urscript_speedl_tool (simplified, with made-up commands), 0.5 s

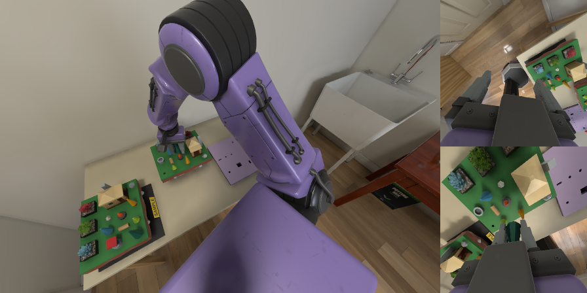R -182 516 371, 1 100 0, 99 -1 11, 30. L -523 377 -106, 0 100 0, 26 0 97, 94. Base. Head -45 53. Camera 718, 0 80 60, 100 0 0

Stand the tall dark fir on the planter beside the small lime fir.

right: speedl(in_tool([-0.071, -0.130, 0.087, 0.00, 0.00, 0.00]), a=5)
right: rq_move(201)
left: speedl(in_tool([0.000, 0.000, 0.000, 0.00, 0.00, 0.00]), a=5)
left: rq_move(0)
set_base([0.000, 0.000, 0.000])
set_head([0.00, 0.00])
